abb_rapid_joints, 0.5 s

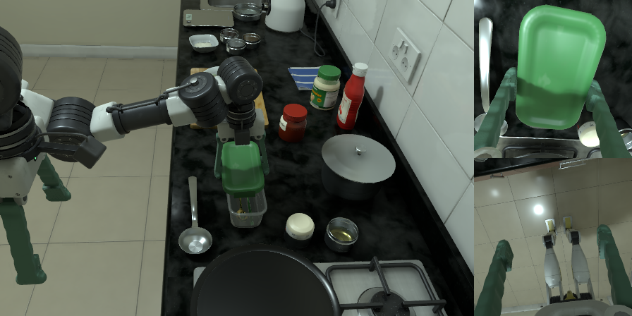R joints 155 1 -106 103 -65 37 -165, 433 12 304, 0 0 -100, 0 -100 0, 124. L joints 76 6 -5 60 18 -108 72, 746 354 94, 9 3 -100, 100 1 9, 97. Torso joints 499. Camera 640 -357 765, 10 74 -66, 100 -8 6
T_ROB_R: MoveAbsJ [155.1,0.8,-105.7,103.5,-64.7,36.9,-164.9], vmax, fine, tool0;
T_ROB_R: g_MoveTo 124.0;
T_ROB_L: MoveAbsJ [76.0,5.7,-4.9,60.1,18.1,-108.4,72.3], vmax, fine, tool0;
T_ROB_L: g_MoveTo 97.3;
Set_torso [499.0];

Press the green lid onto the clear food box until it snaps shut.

T_ROB_L: MoveAbsJ [75.4,2.9,-10.1,61.4,20.0,-107.7,76.3], vmax, fine, tool0;
T_ROB_L: g_MoveTo 85.0;
